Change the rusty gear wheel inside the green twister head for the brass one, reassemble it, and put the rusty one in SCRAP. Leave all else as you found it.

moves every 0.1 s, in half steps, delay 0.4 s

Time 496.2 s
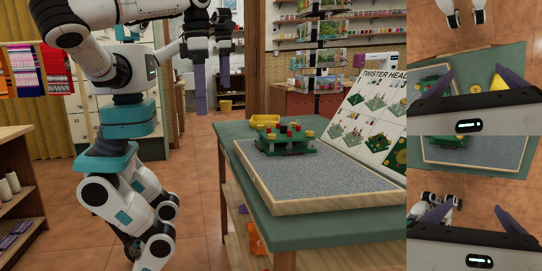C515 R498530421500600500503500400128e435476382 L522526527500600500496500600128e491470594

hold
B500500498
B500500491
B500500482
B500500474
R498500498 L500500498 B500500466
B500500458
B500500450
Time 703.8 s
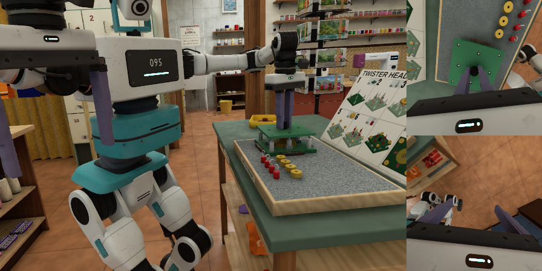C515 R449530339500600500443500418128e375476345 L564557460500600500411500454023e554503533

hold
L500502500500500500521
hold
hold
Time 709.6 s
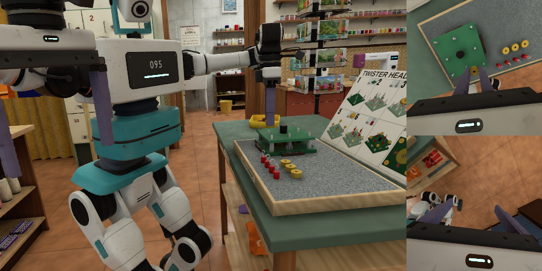C515 R449530339500600500443500418128e375476345 L550551454500600499497499400025e555499528

L496512538500434500500e480502538
L497520522502472500500e489508521
L499514510502492500500
L500504502
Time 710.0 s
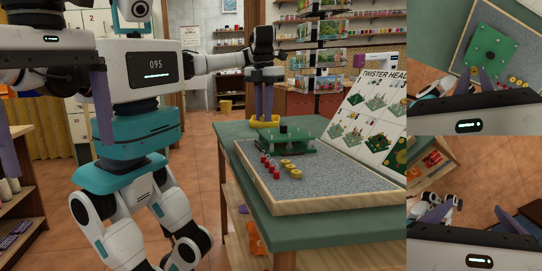C515 R449530339500600500443500418128e375476345 L549551468500600500570500429025e550499541

hold
hold
L500508500500480500500
L500516500500464500500
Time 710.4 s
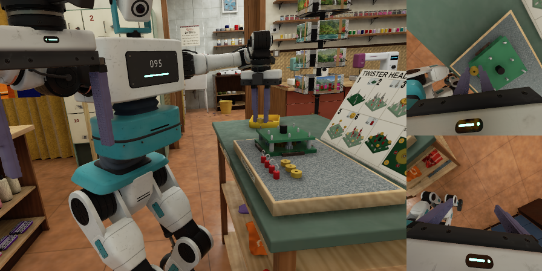C515 R449530339500600500443500418128e375476345 L548554473500600500589500454025e547500547

L500518500500472500500
L500518500500486500500
L500518500
L500514500
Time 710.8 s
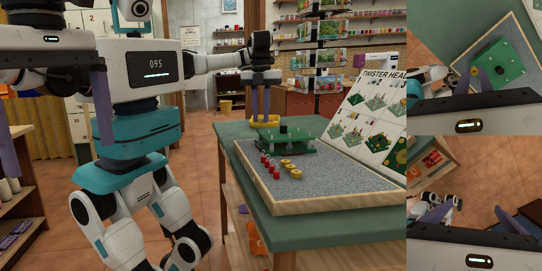C515 R449530339500600500443500418128e375476345 L548554473500600500591500459025e547500547

L500508500
hold
hold
L500502500500550500500
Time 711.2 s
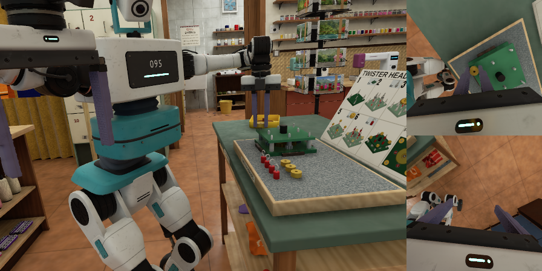C515 R449530339500600500443500418128e375476345 L548558473500600500596500472025e547501547

L500502500500600500500
L500502500500618500500
L500502500500620500500
L500502500500620500500e498500500
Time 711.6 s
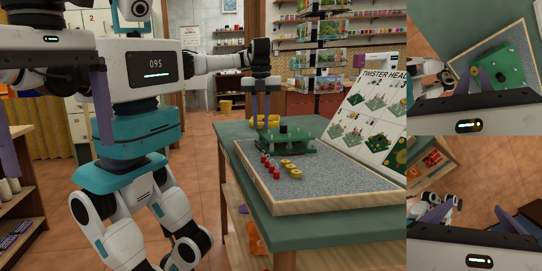C515 R449530339500600500443500418128e375476345 L548559473500600500595500468025e547501548

L500502500500620500500
L500502500500620500500
L500502500500620500500
L500502500500620500500e502498500
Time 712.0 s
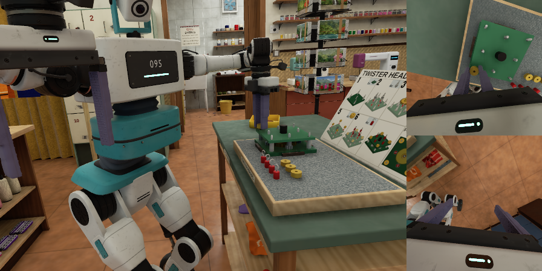C515 R449530339500600500443500418128e375476345 L548559473500600500536500407025e547502548

L500502500500620500500
L500502500500620500500
L500502500502620500500
L500502500502618500500
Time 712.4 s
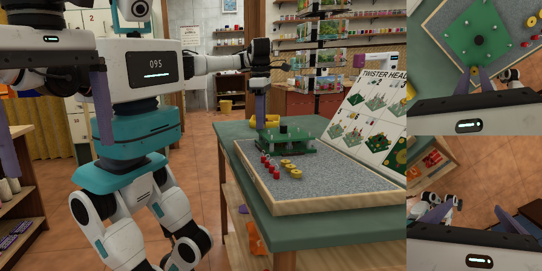C515 R449530339500600500443500418128e375476345 L548559473500600500449500414025e547503548

Re500500502 L500502500500618500500e500496500
L500502500500620500500
L500502500500620500500
L500502500500618500500
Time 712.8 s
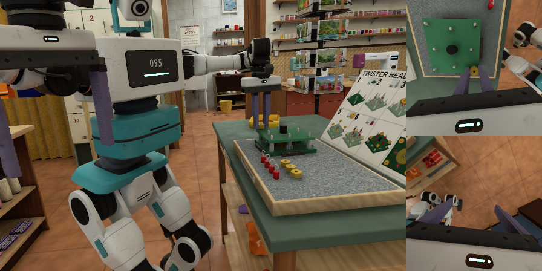C515 R449530339500600500443500418128e375476345 L548559473500600500401500487025e547503548

L500502500500618500500
L500502500500618500500
L500502500500618500500e502496500
L500502500500620500500
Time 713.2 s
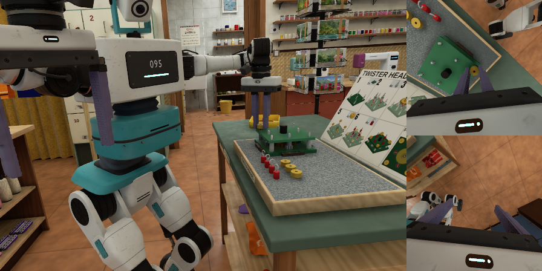C515 R449530339500600500443500418128e375476346 L548559473500600500428500569025e547503548

L500502500500620500500
L500502500500618500500
L500502500500618500500
L500502500500620500500e500500498
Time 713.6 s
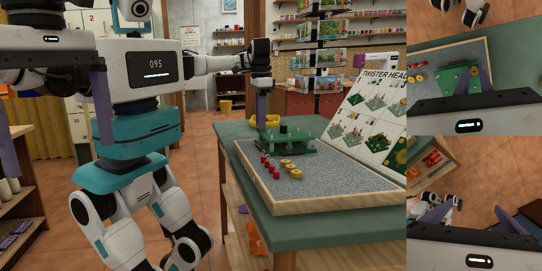C515 R449530339500600500443500418128e375476346 L548559473500600500509500600025e547503548

L500502500500612500500
L500502500500568500500
L500502500500524500500
hold
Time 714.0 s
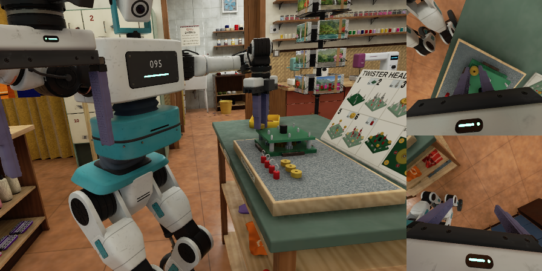C515 R449530339500600500443500418128e375476346 L548559473500600500584500555025e547504548

hold
L500504500500498500517
hold
hold
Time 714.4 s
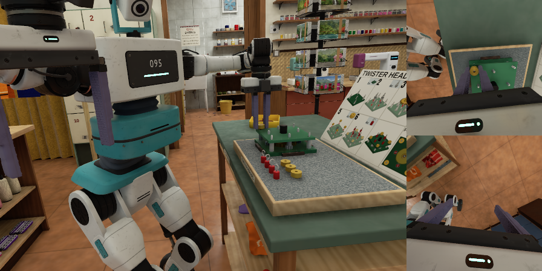C515 R449530339500600500443500418128e375476345 L548559473500600500599500516025e547504548

hold
L500498500500492500500
L500498500500450500500
L500500500500406500500
L500500500500386500500e502492500
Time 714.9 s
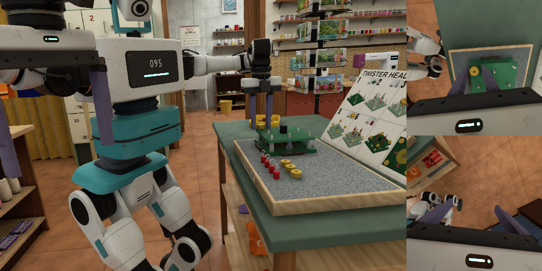C515 R449530339500600500443500418128e375476345 L548560473500600500599500516042e547504548

L500498500500382500500
L502498500500380500500
L500500500500380500500
L500500500500382500500
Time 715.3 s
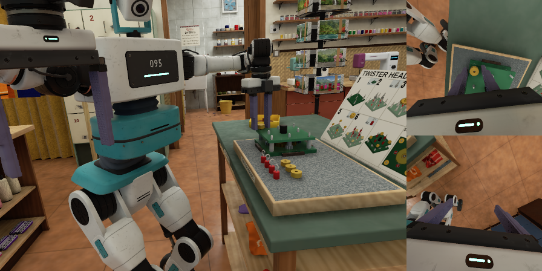C515 R449530339500600500443500418128e375476345 L548560473500600500586500550042e547504548

L500500500500382500500
L500500500500380500500e502494500
L500500500500380500500
L500500500500382500500
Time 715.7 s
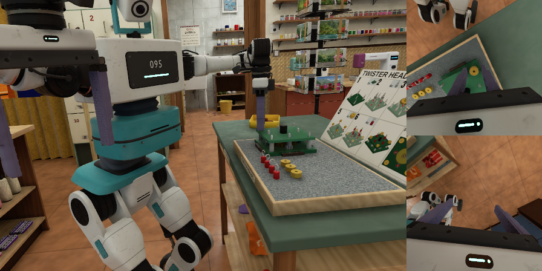C515 R449530339500600500443500418128e375476346 L548559473500600500514500599042e547503548

L500500500500382500500
L500500498500382500500
L500500500500382500500e500494502
L500500500500382500500
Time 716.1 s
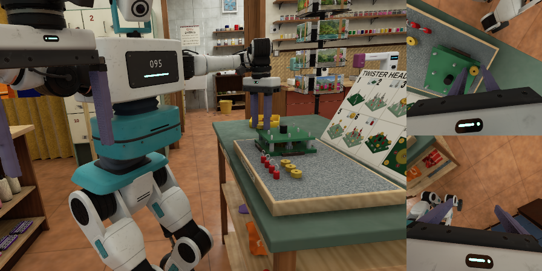C515 R449530339500600500443500418128e375476346 L548559473500600500440500580042e547503547

L500498500500382498500
L500500500500380498500
L500500500500380500500
Re500500502 L500500500500382500500e498494502
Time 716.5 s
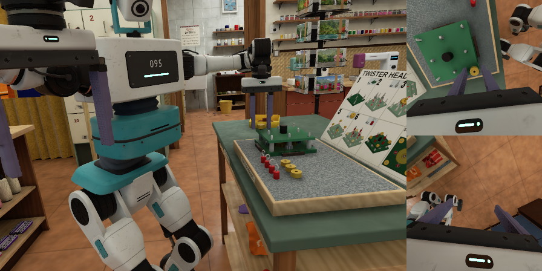C515 R449530339500600500443500418128e375476345 L548559473500600501400500492042e547503547

L500500500500382500500
L500498500500382498500
L500500500500390500460
L498500500500432500460
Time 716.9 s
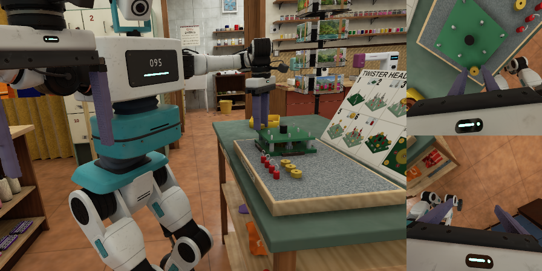C515 R449530339500600500443500418128e375476345 L548559473500600500445500417042e547503547

L500500500500476500460
L500500500500496500500
L500500500500500500466
hold
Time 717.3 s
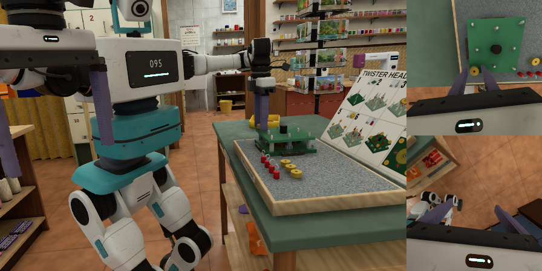C515 R449530339500600500443500418128e375476346 L548559473500600500528500404042e547502548

L500500500500508500500
L500500500500550500500
L500500500500594500500
Re502500500 L500500500500614500500e500496500
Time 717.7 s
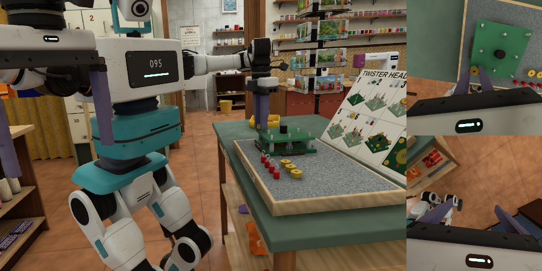C515 R449530339500600500443500418128e375476346 L548559473500600500539500408026e547502548

L500500500500618500500
L500500500500620500500
L500500500500620500500
L500500500500618500500
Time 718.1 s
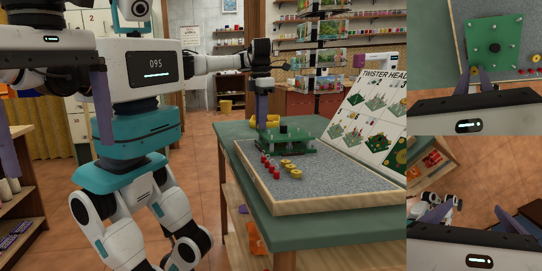C515 R449530339500600500443500418128e375476346 L548559473500600500514500401026e547503548

L500500500500618500500e502498500
L500500500500620500500
L500500500500620500500
L500500500500618500500
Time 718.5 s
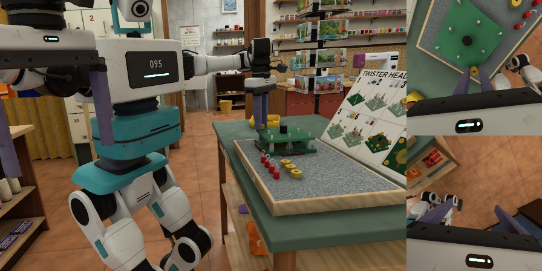C515 R449530339500600500443500418128e375476346 L548559473500600500431500427026e547503548

L500500500500618500500
L500500500500618500500e502498500
L500500500500620500500
L500500500500620500500
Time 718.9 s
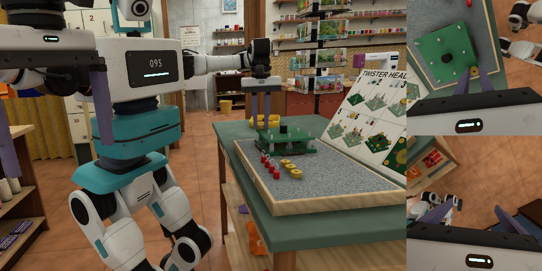C515 R449530339500600500443500418128e375475346 L548559473500600500402500520026e547503548

L500500500500618500500
L500500500500618500500e502494498
L500500500500618500500
L500500500500618500500
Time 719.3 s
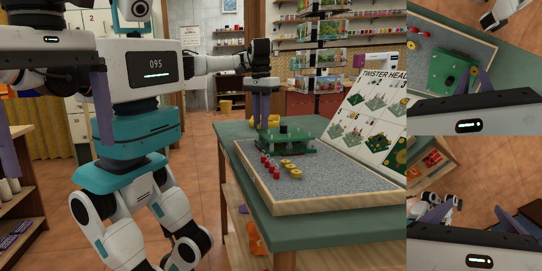C515 R449530339500600500443500418128e375476346 L548559473500600500455500589026e547503548

L500500500500620500500
L500500500500620500500
L500500500500610500500
L500500500500568500500
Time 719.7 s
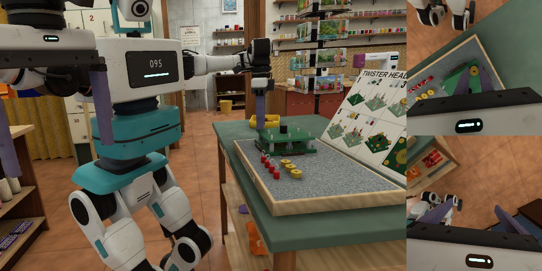C515 R449530339500600500443500418128e375476346 L548559473500600500541500591026e547503548

L500500500500524500500
hold
hold
L500500500500500500516
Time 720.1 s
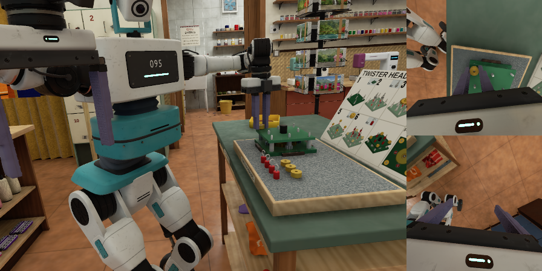C515 R449530339500600500443500418128e375476346 L548559473500600500596500527026e547504548

hold
hold
hold
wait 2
L500500500500492500500
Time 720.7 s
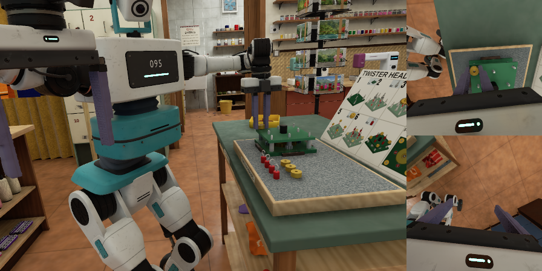C515 R449530339500600500443500418128e375476346 L548559473500600500599500516026e547504547

L500500500500450500500
L500500500500406500500e500494500
L500500500500386500500
L500500500500382500500
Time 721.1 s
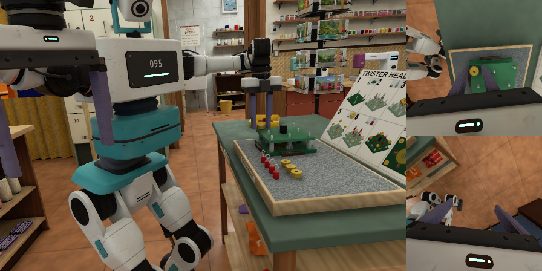C515 R449530339500600500443500418128e375476346 L548559473500600500599500516042e547504547

L500500500500382500500
L500500500500382500500
L500500500500380500500e502492498
L500500500500380500500
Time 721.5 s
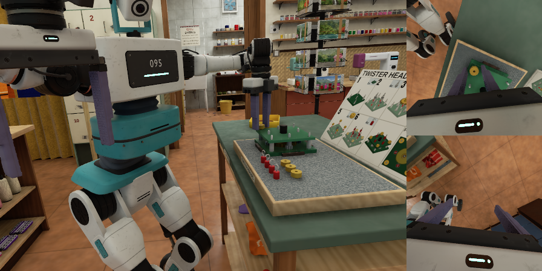C515 R449530339500600500443500418128e375475346 L548559473500600500573500568042e547504548

L500498500500382500500
L500500500500382500500
L500500500500382500500
L500500500500382500500
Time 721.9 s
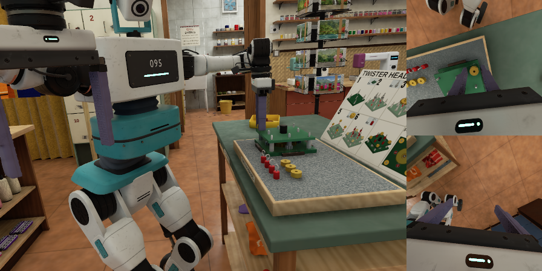C515 R449530339500600500443500418128e375476346 L548559473500600500492500600042e547503547

Re500500500 L500500500500380500500e498494502
L500500500500380500500
L500500500500382500500
L500502500500382500500
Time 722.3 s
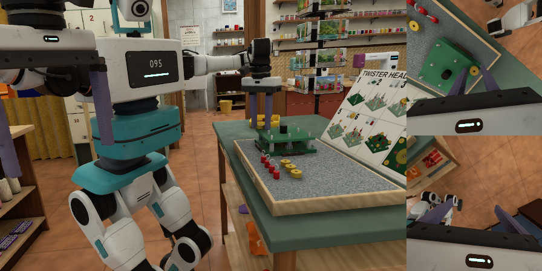C515 R449530339500600500443500418128e375476346 L548559473500600500417500556042e547503547

L500500500500382498500
Re500500500 L500498500500382498500e500492502
L500500500500382500500
L500500500500380500500
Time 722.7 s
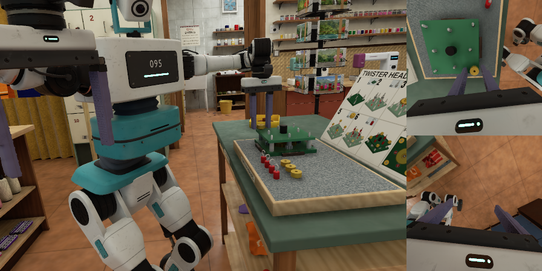C515 R449530339500600500443500418128e375476346 L548559473500600500405500470042e547503547

L500500500500380500500
L500500498500390498460
L500500500500432500460
L498500500500476500460
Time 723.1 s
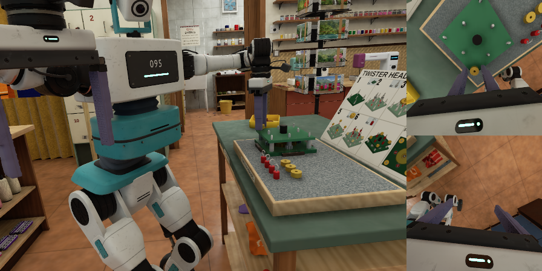C515 R449530339500600500443500418128e375476346 L548559473500600500464500407042e547502548

hold
L500500500500500500474
hold
L500500500500510500500
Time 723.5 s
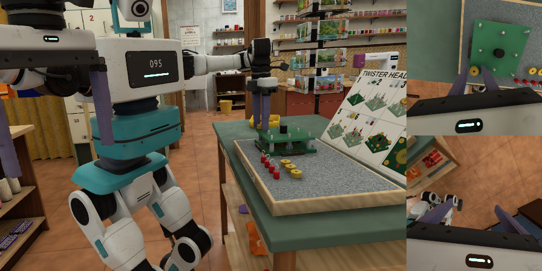C515 R449530339500600500443500418128e375476346 L548559473500600500537500407042e547502548

L500500500500550500500
L500500500500594500500e500498500
Re500506498 L500500500500614500500
L500500500500618500500e498500500
